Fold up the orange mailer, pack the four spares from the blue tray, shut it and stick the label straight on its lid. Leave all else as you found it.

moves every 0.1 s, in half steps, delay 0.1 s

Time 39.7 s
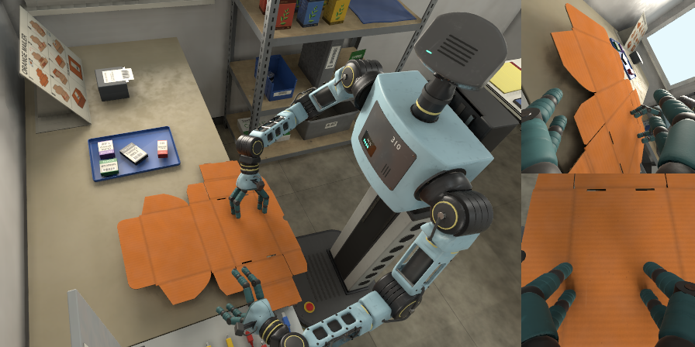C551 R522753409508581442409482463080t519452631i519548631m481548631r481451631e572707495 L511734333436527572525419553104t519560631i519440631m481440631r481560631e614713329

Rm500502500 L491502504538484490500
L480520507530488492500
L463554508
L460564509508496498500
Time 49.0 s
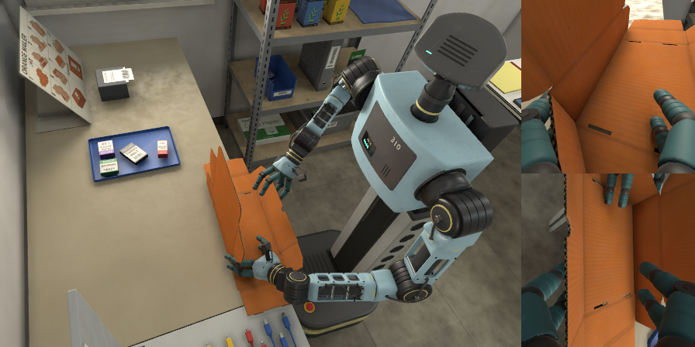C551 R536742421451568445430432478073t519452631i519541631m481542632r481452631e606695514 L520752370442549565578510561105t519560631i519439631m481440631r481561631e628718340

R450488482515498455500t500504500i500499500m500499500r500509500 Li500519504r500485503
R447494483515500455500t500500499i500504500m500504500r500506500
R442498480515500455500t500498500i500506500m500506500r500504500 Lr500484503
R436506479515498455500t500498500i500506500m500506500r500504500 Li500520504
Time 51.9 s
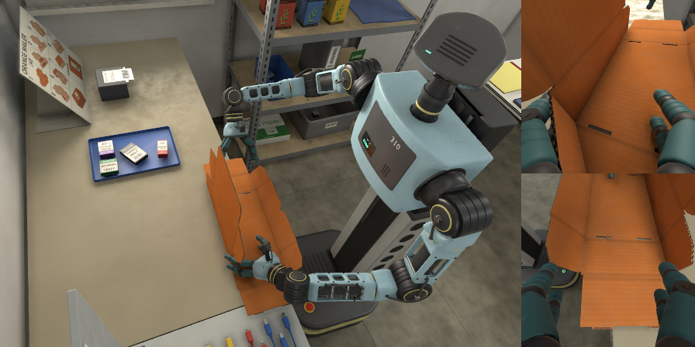C551 R511747458515570430406489468112t518434631i519566631m481566631r481434631e577696512 L520752370442549565578510562104t519560631i519440631m481440631r481561631e628718340

R516516440499500506500 Li500522504r500478504
R480502440504500489500 Li500522504r500478503
R455494446508500479500
R447492444509500477500
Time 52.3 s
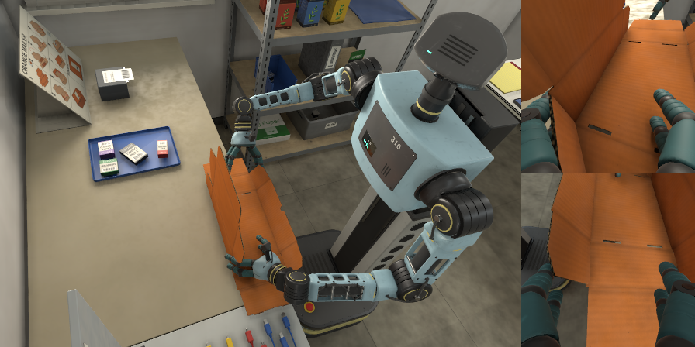C551 R515751450512570429407484468112t518433631i519566631m481566631r481434631e579700509 L520752370442549565578510562104t519560631i519439631m481440631r481561631e628718340

R459492435507500481500
R483496425t500501501
R503498419
R516500417 Lm500499500
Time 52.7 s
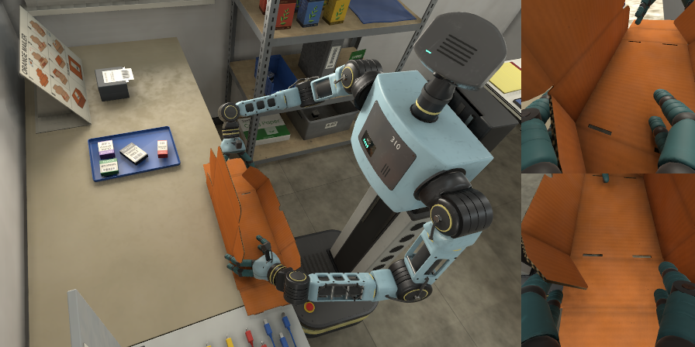C551 R509751442519570432406494468112t518433631i519566631m481566631r481434631e570701503 L520752370442549565578510562104t519560631i519439631m481440631r481560631e628718340

R510500448
R493500508501502498500t501502501 Lr500480504
R476500565
R463498599502500497500t501502501 Li500522504
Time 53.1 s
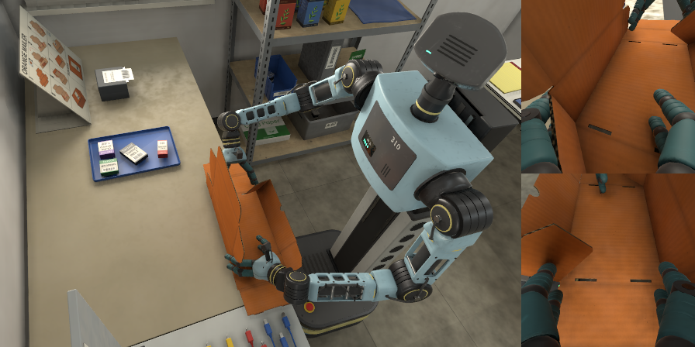C551 R511750433520571432406495467112t518433631i519566631m481566631r481434631e569703500 L520752370442549565578510562104t519560631i519439631m481439631r481560631e628718340

R455498608500494496500t500501500 Li500522504m500501500
R445496607503484495500t500500499
R428496583503480495500
R413496546503480495500
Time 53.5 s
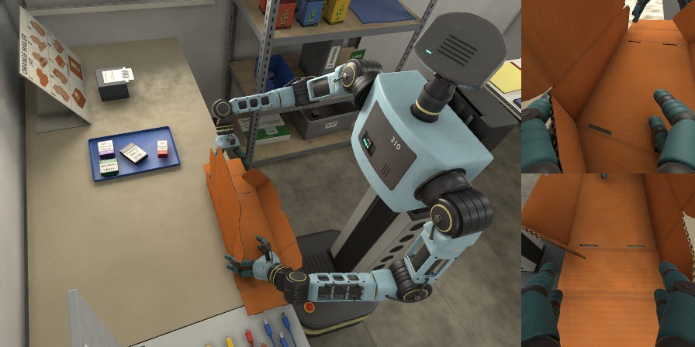C551 R504750449523570433406498465112t519435632i519566631m481566631r481434631e565699502 L520752370442549565578510562104t519560631i519440631m481439631r481560631e628718340

R428496497502482497500t500499500
R465496449503484499500
R516498433502492501500 Lr500481504
R564500447502506501500
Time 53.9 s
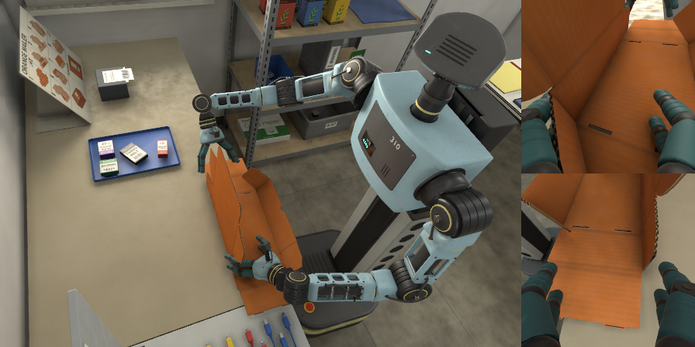C551 R493750452532570436411500455112t519434631i519566631m481566631r481434631e550695493 L520752370442549565578510562104t519560631i519440631m481440631r481560631e628718340

R587502454500518504500 Lr500480504
R590504441498526508500 Lr500480503
R578504418495524509500
R564502398494518506500
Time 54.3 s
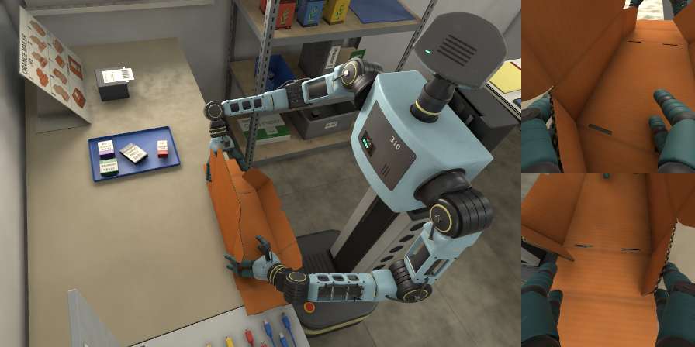C551 R504750443526572435408498461112t519434631i519567631m481566631r481434631e562700499 L520752370442549565578510562103t519560631i519440631m481440631r481560631e628718340

R551500389i500497501 Lr500481503
R545500383i500497501 Lm500500499
R541498390i500489505
R526498427i500490505
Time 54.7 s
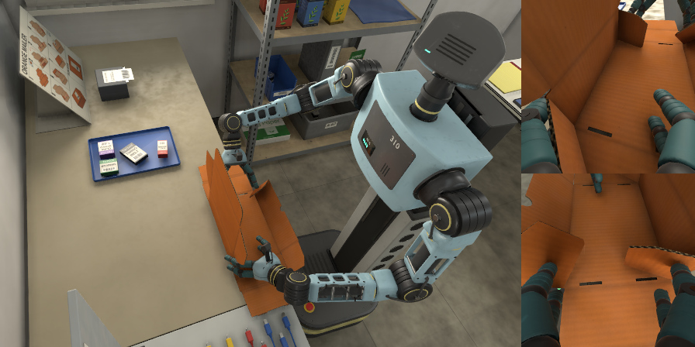C551 R512751427518571432405496471112t519434631i519572628m481566631r481434631e570705499 L520752370442549565578509562104t519560631i519439631m481440631r481559631e628718340

R506500490i500495502 Lm500499500
R486500552r500499500 Li500520503m500500501r500483503
R472500595
R468500618i500501500 Li500519503
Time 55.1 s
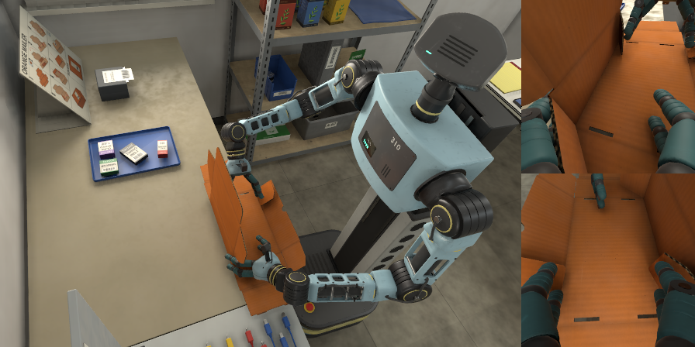C551 R515750421519571432405495468111t519434631i519561633m481566631r481435631e570706496 L520752370442549566578509562102t519560631i519441632m481439631r481559631e628718340

R467498624i500503499 Lr500483503
R466496626i500504499 Li500518503
R471496606i500504499 Lr500484503
R481498568i500503499 Li500517503
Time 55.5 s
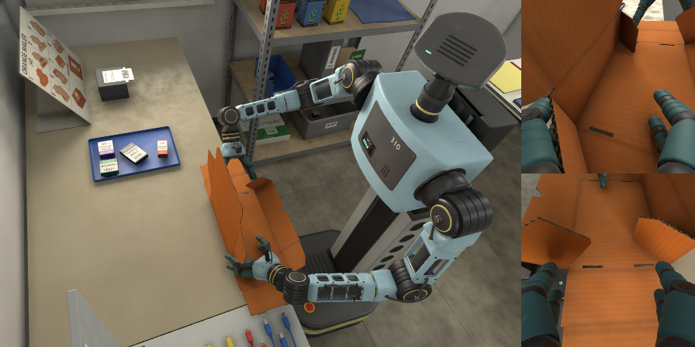C551 R509750441519570432405495468112t519434631i519563632m481566631r481433631e570702503 L520752370442549566578509562102t519560631i519442632m481440631r481559631e628718340

hold
hold
Li500516503
hold
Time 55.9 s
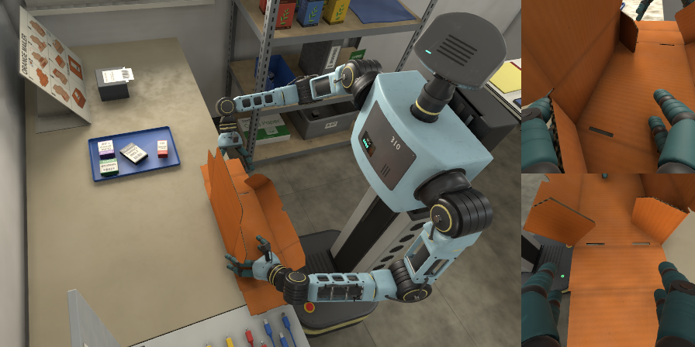C551 R507750449519570432405495468112t519434631i519566632m481566631r481433631e569700505 L520752370442549566578509562102t519560631i519442632m481440631r481559631e628718340

Lr500485503
Li500515503
R498502499
hold
Lr500486503
Li500514502
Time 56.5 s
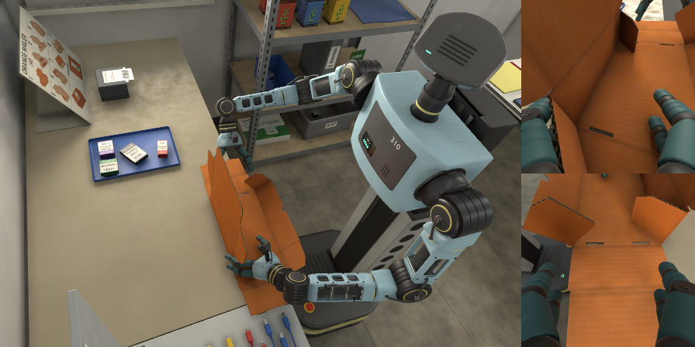C551 R507750449519571432405495468112t519434631i519566631m481566631r481433631e569700505 L520752370442549566578509562102t519560631i519441632m481440631r481559631e628718340

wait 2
L501520505494500503500i500513503
L500522504495500497500r500487503
L498524503497500494500i500512503
L496526502497500494500
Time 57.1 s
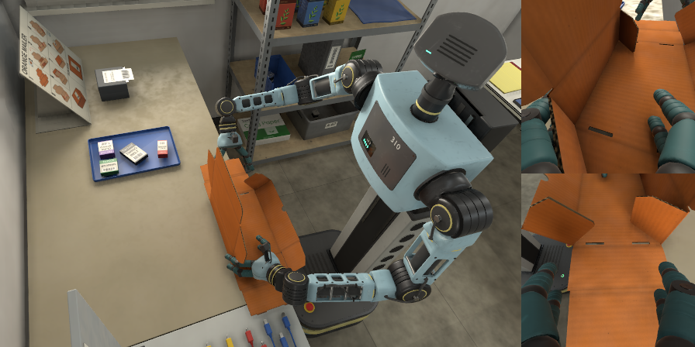C551 R507750449519571432405495468112t519434631i519566631m481566631r481433631e569700505 L520753370444550566578507562102t519560631i519442631m481440631r481559631e627718340

L496524502496500495500r500488503
Li500509502r500489503
hold
Li500506502
